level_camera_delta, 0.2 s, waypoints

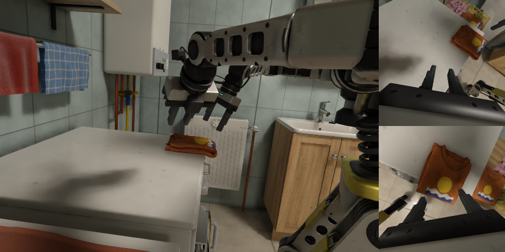R 100 167 845, -35 94 4, -51 -22 83, 79. L -18 113 577, -23 77 60, 93 0 37, 30. Base. Camera 1120, 2 22 98, 100 -8 0

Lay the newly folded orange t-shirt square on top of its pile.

R512504499509481509500 B500500500
